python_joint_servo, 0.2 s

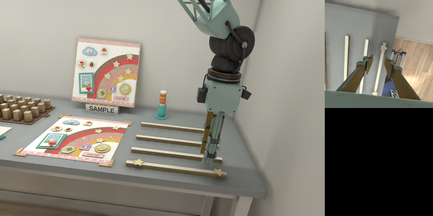R joints 66 49 82 1 49 22, 392 -823 78, 0 2 -100, -100 -1 0, 48. Torso joints 121. Camera -198 -687 464, 92 3 -39, 6 -99 8
arm.servo_j([1.160, 0.863, 1.437, 0.013, 0.853, 0.389])
arm.gripper.move(0.048)
torso.move(0.121)

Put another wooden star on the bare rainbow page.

arm.servo_j([1.185, 0.897, 1.379, 0.000, 0.864, 0.313])
